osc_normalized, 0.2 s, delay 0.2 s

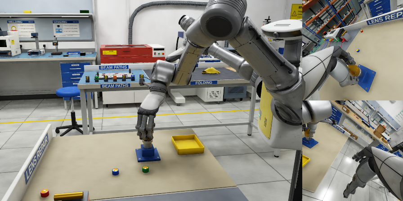R 508 -85 1044, 0 1 -100, 97 24 0, 104, tips 9 -10 133, 25 112 135, 7 113 135, -11 113 131. L 571 246 909, -1 1 -100, -24 -97 -1, 42, tips 14 -22 134, 25 -80 136, 6 -81 136, -11 -77 132. Camera 396 1100 1282, 18 -94 -28, -98 -18 0

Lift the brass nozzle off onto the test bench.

[-0.002, -0.004, 0.001, 0.000, 0.000, 0.000, -1.00, 0.000, 0.000, 0.000, 0.000, 0.000, 0.000, 0.000, 0.000, 0.000, 0.000, 0.000, 0.000, -0.008, -0.006, 0.003, -0.004, -0.005, -0.625, 0.21, 0.000, 0.000, 0.000, -0.002, 0.008, 0.000, 0.000, 0.000, 0.000, 0.000, 0.000, 0.000]
